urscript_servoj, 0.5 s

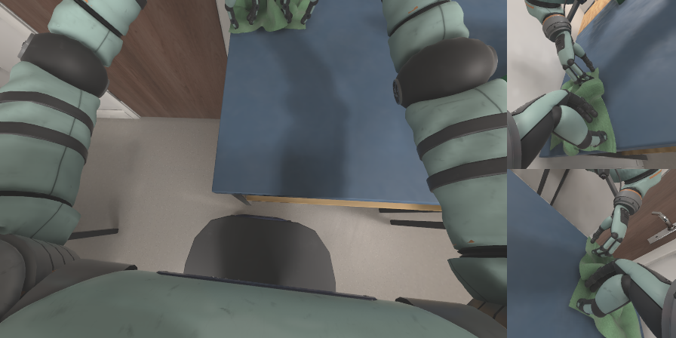R joints 97 20 -17 38 99 -105 -20, 718 -44 835, 0 0 -100, 21 98 0, 22, tips 13 22 104, 18 56 105, 4 57 105. L joints 91 41 -43 65 108 -86 1, 704 89 834, 0 0 -100, -49 87 0, 26, tips 13 -20 105, 18 -58 105, 3 -58 105. Torso joints 91. Base. Head 6 54. Camera 239 8 1148, 25 6 -97, 9 -99 -4
servoj([1.6887, 0.3519, -0.2892, 0.6621, 1.7222, -1.8395, -0.3519]) # right
rq_move(185) # right
set_thumb([0.013, 0.022, 0.104]) # right
set_index([0.018, 0.056, 0.105]) # right
set_middle([0.004, 0.057, 0.105]) # right
servoj([1.5940, 0.7102, -0.7501, 1.1303, 1.8923, -1.4946, 0.0155]) # left
rq_move(173) # left
set_thumb([0.013, -0.020, 0.105]) # left
set_index([0.018, -0.058, 0.105]) # left
set_middle([0.003, -0.058, 0.105]) # left
set_torso([0.091])
set_base([0.000, 0.000, 0.0000])
set_head([0.1010, 0.9494])

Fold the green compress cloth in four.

servoj([1.7113, 0.3386, -0.2863, 0.5943, 1.7173, -1.8266, -0.4086]) # right
servoj([1.5918, 0.6979, -0.7465, 1.1052, 1.8998, -1.4969, -0.0186]) # left
rq_move(175) # left
set_thumb([0.013, -0.020, 0.104]) # left
set_index([0.017, -0.058, 0.105]) # left
set_middle([0.003, -0.059, 0.105]) # left
set_base([0.000, 0.000, 0.0001])
